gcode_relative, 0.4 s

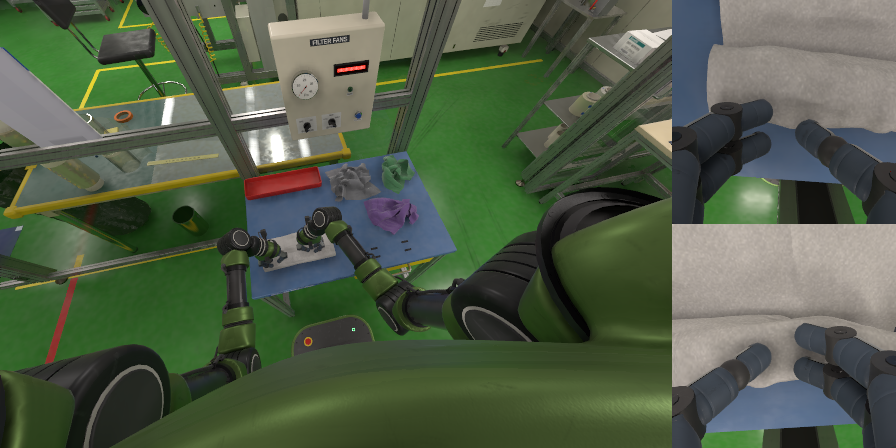R 458 0 858, 0 0 -100, 0 -100 0, 14, tips 0 -17 146, 12 15 147, -12 13 146. L 432 149 871, 1 1 -100, 0 -100 -1, 14, tips 0 16 145, 12 -16 147, -12 -15 146. Base. Camera 95 -15 1734, 45 -11 -88, -23 -97 0

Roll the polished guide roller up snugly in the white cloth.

T1 G91 G1 X2.5 Y0.0 Z0.4 A0.0 B0.0 C0.0 S15.2
T1 M100 (middle) 0.0 2.6 0.7
